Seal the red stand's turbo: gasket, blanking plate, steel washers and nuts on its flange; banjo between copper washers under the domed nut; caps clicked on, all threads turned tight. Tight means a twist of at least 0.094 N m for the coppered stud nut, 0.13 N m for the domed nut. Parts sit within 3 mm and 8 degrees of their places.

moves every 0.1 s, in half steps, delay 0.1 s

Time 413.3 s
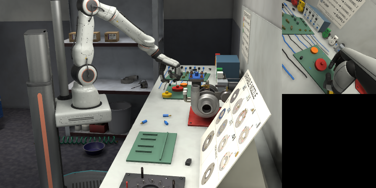C517 R547642760505600494600495506007t524547654i525587657m509561605r486557594l469556585e439520711

R501528608508504498500
R499518582
R498508554
R498500526504500500500
R498498508
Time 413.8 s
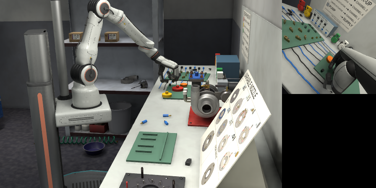C517 R547649786506600498600494503007t524547654i525587657m509561605r486557594l469556585e449525725

R500498498
hold
hold
hold
hold
hold
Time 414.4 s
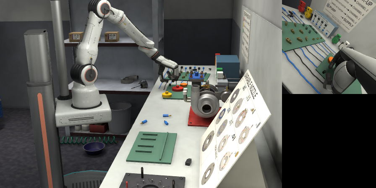C517 R548649787506600499600494503007t524547654i525587657m509561605r486557594l469556585e449525725

hold
R498498496
hold
R500498496
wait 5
R500512508
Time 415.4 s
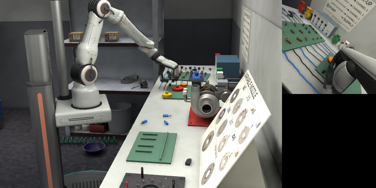C517 R548649786506600499600494503007t524547654i525587657m509561605r486557594l469556585e449525725

R500526518
R500530514
R500520504
R498510498
R498502496
